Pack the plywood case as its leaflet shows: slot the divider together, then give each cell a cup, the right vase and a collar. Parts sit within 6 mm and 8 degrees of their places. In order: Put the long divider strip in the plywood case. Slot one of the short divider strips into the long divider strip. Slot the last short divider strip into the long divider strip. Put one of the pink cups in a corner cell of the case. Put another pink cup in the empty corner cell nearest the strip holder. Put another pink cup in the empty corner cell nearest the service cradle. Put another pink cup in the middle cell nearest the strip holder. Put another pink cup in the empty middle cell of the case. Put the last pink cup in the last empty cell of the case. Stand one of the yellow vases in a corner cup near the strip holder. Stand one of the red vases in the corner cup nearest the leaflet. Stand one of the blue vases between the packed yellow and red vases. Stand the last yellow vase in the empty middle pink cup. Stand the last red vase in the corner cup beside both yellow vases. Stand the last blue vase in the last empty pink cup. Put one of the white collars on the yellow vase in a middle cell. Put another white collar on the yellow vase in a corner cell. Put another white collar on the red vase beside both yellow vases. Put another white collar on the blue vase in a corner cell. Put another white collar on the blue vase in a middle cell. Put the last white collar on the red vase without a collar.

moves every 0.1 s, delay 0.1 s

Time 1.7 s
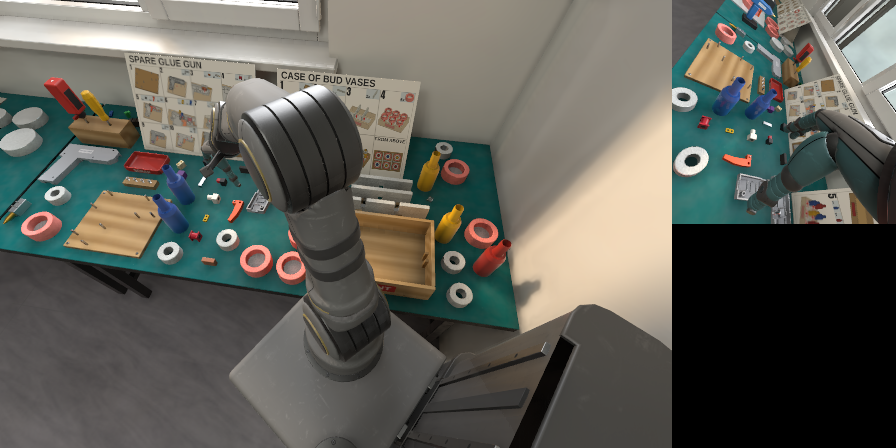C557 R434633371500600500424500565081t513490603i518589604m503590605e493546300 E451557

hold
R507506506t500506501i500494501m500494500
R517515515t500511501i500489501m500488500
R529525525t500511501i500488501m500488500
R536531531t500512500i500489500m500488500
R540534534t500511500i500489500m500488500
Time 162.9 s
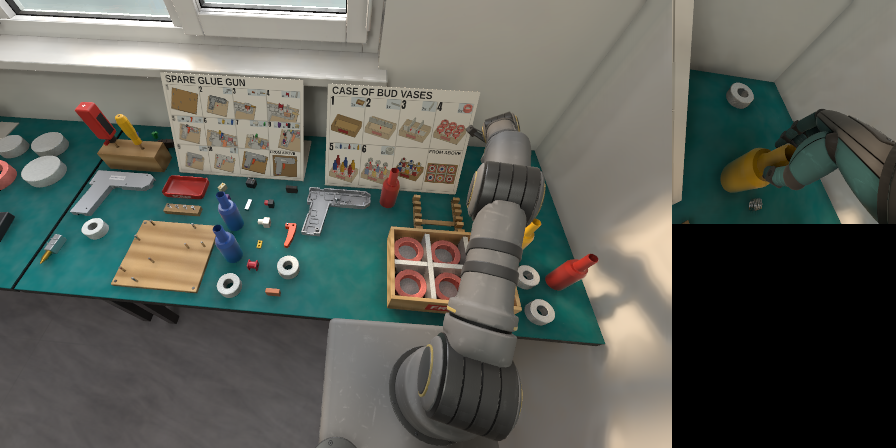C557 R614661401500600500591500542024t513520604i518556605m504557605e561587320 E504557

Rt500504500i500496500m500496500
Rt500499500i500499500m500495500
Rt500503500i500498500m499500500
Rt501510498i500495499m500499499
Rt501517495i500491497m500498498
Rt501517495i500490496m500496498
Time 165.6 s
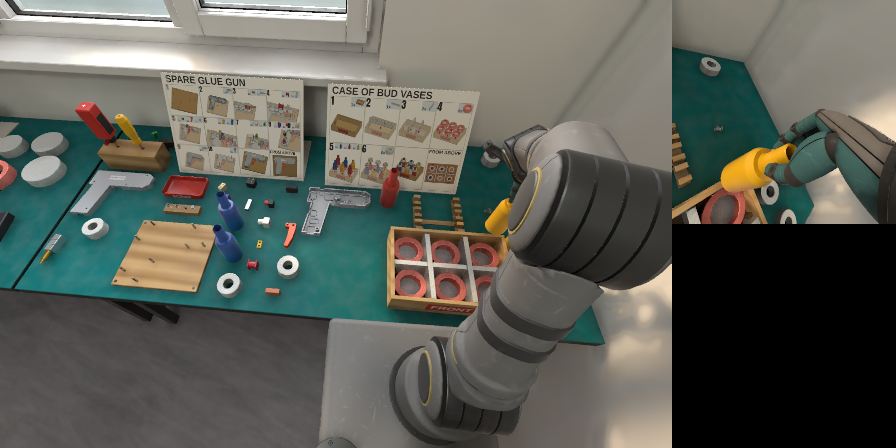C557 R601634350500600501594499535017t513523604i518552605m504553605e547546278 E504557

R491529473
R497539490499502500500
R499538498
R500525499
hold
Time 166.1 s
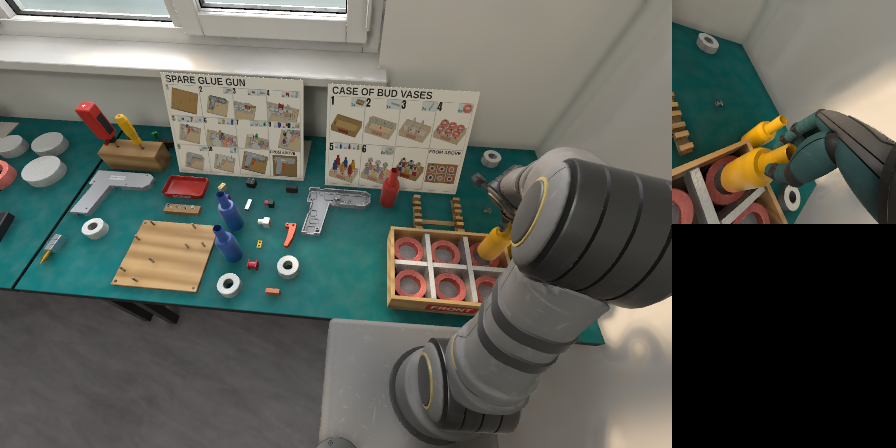C557 R598647343500600500594500533017t512523604i517552605m504553605e547547281 E504557

R500503500
hold
hold
R501503501
R501508501
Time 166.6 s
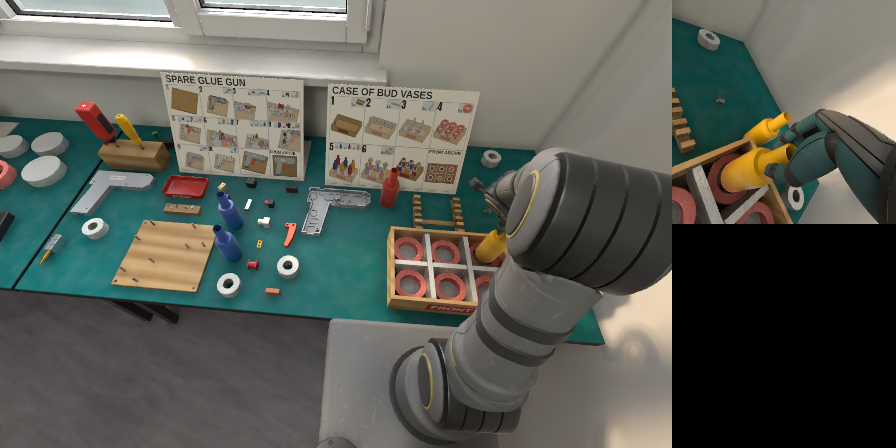C557 R598648343500600500594500533017t512523604i517552605m504553605e547547283 E504557

R501512501
R500515501
R500516500
R500515500
R500510500500500501500
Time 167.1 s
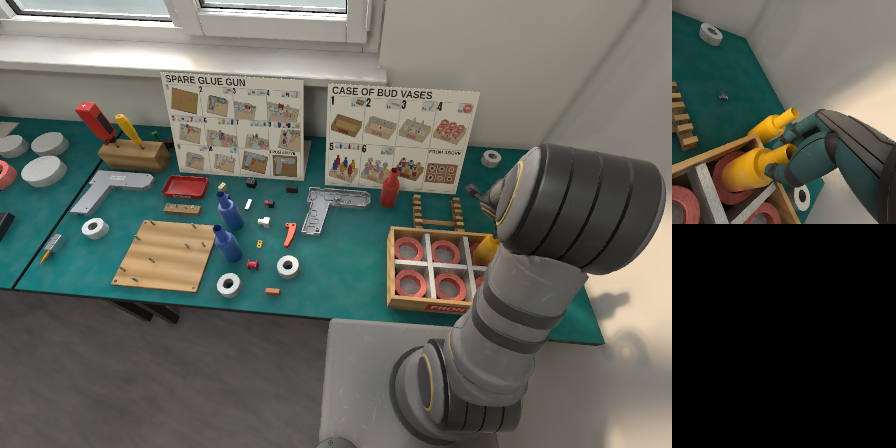C557 R598654344500600500594500533017t512523604i518552605m504553605e547549288 E504557

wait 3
Rt502513497i500493498m500496499
R501500500t501504499i500497499m500499499
Rt500499500i500501500m500501500
Rt500499500i500501500m500501500
Rt500499500i500502500m500502500
Rt500498500i500502500m500503500
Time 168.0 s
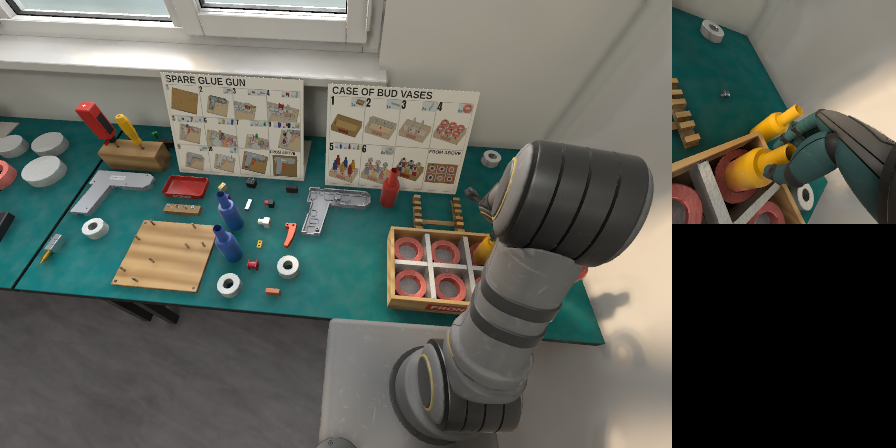C557 R598655344500600500594500533021t513521605i518554605m504554605e547550289 E504557

Rt500495500i500507500m500506500
Rt500493500i500508500m500508500
Rt500495500i500507500
Rt500498500
hold
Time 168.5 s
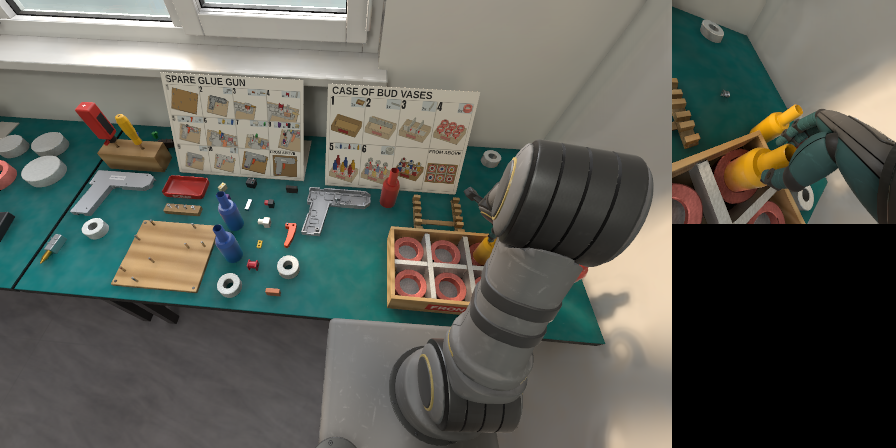C557 R598656344500600500594500533035t513515605i518563605m504563605e547550289 E504557

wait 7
R500492501
R500483501t500498500i500502500m500502500
R496473504500498500500i500503500
R490469509500496500500m500502500
R477476522500491500500i500501500
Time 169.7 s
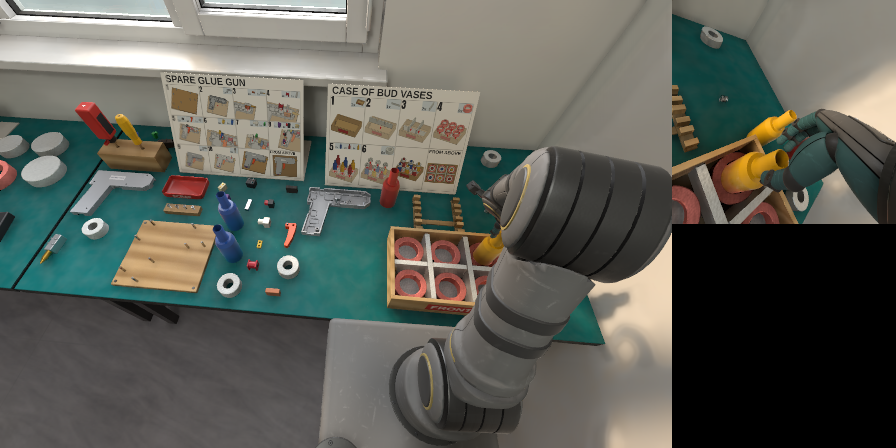C557 R597648345500600500594500535039t513514605i518565605m504565605e547547283 E504557

R465486533500487500500
R456494541499484500500
R453497544500483500500
R452498544500483500500
R452498544500483500500
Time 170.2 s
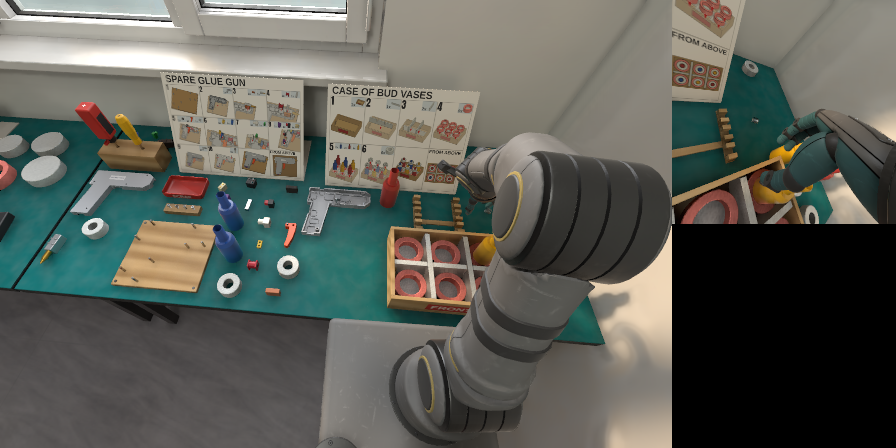C557 R579644361500600500584500554040t513513605i518566605m504565605e544548285 E504557

R452498543500483500500
R453497543500482500500
R453497543501482501500
R453497544501482501500
R452497544501482501500
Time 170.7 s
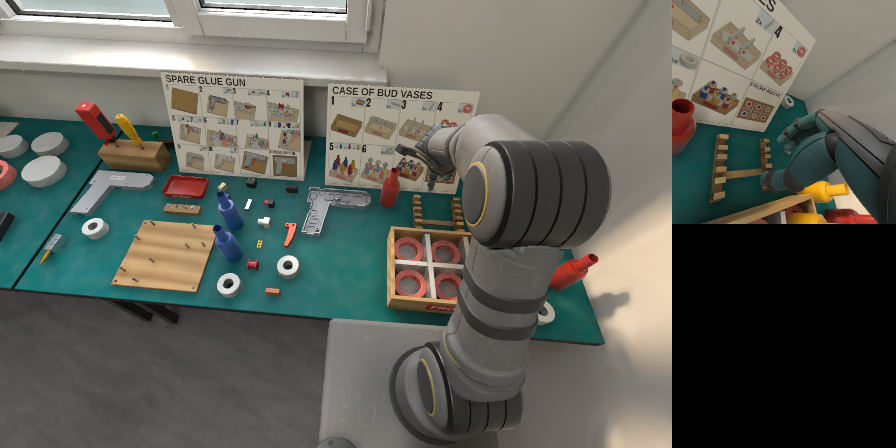C557 R559643379500600500567500574040t513513605i518566605m504565605e541552293 E504557

R453498543500483500500
R458498539500484500500
R464498534501487500500
R477498522501491501500
hold
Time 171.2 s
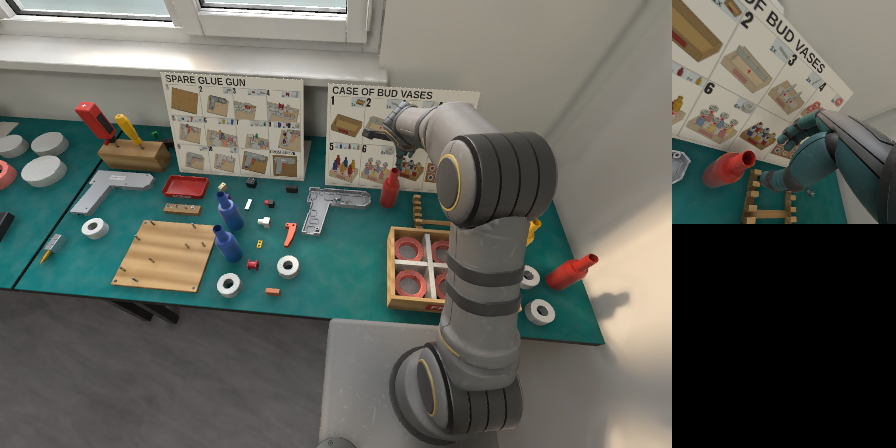C557 R541642395500600500550500587040t513513605i518566605m504565605e539558302 E504557

hold
hold
R501500500
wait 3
R501500500
hold
hold
R501512500
R501523500e499508509
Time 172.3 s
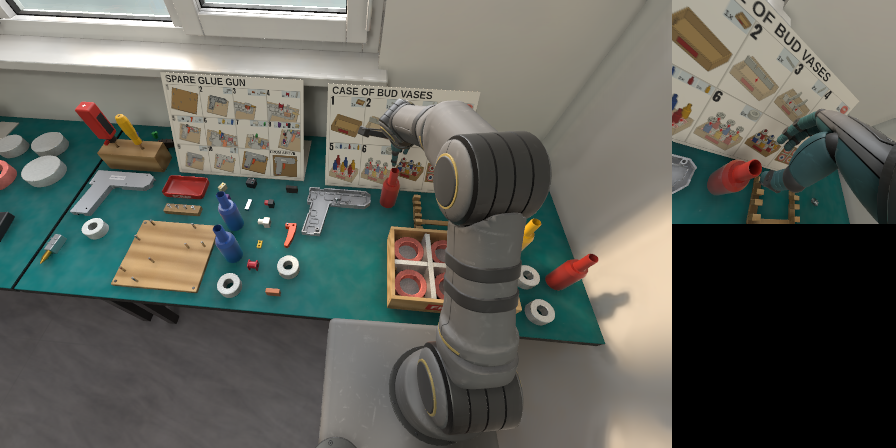C557 R541642396500600500548500588040t513513605i518566605m504565605e539558303 E504557

R501528500e498510511
R501525500e498509510
R501522500
R501522500
R501523500
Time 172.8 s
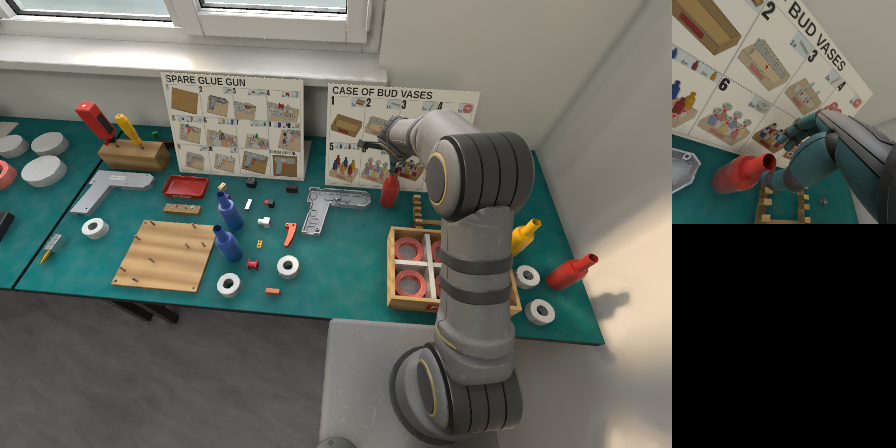C557 R541653396500600500548500587040t513513605i518566605m504565605e538562307 E504557

R500524500
R500518499
hold
hold
R501500500t500504500i500497500m500497500
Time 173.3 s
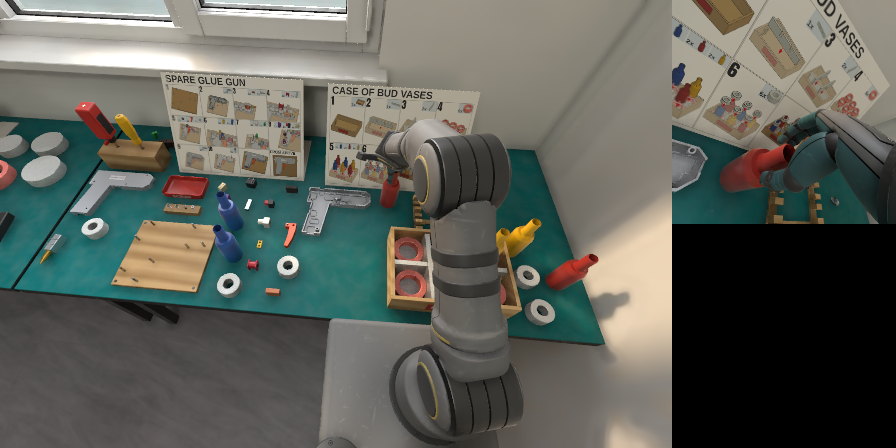C557 R541661395500600500548500588040t513513605i518566605m504565605e535565310 E504557

Rt500506500i500495500m500495500
Ri500495500
Rt500505500i500495500m500495500
Rt500505500i500495500m500495500
Rt500505500i500495500m500495500
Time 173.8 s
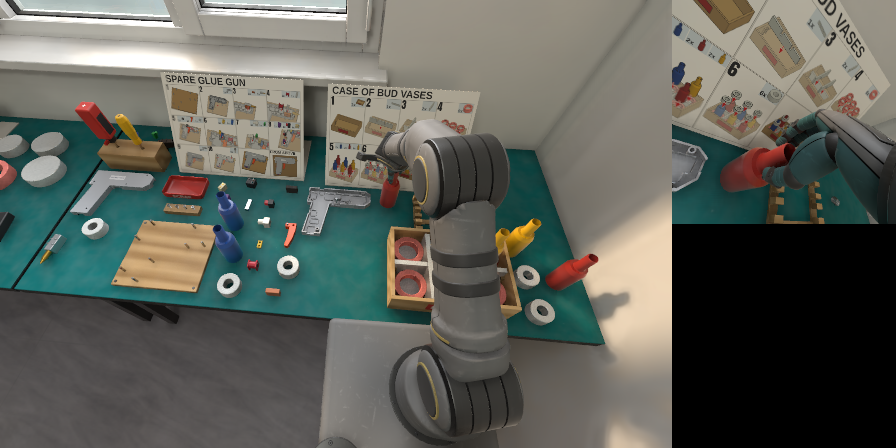C557 R541661395500600500548500588028t513519605i518559605m504560605e535565310 E504557

Rt500505500i500494500m500495500
Rt500505500i500494500m500495500
Rt500500499i500499500m500495500
R501500500t500500499m500495500
Rt500507498i500495498m500500499
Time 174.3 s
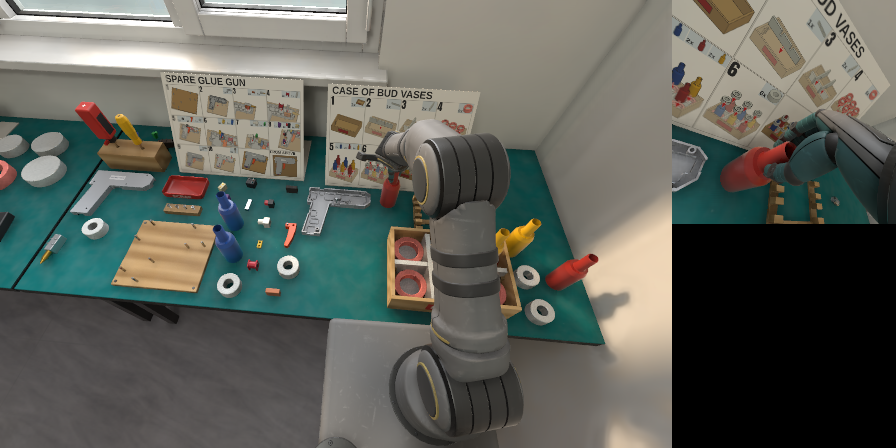C557 R541661395500600500548500588020t513521605i518555606m504553605e535565310 E504557

Rt501515497i499491498m500499499
Rt501514497i499493498
Rt501514497i499492498m500497499
Ri500490497
Rm500496498
